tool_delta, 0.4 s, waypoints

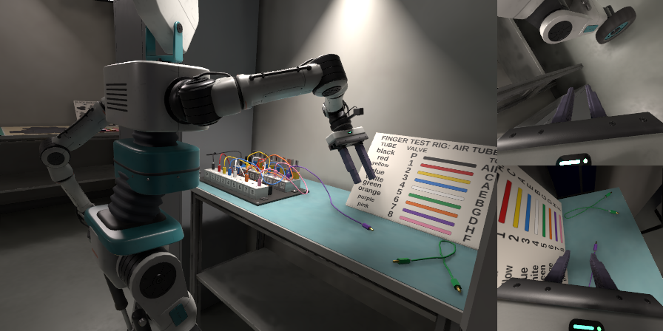R 383 221 910, 35 82 -45, -90 16 -40, 50. L -497 694 1165, 49 85 17, -82 52 -23, 30. Base. Camera 1207, 1 21 98, 100 -5 0

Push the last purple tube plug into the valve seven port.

R550543559484538492500 L500500500 B500500500
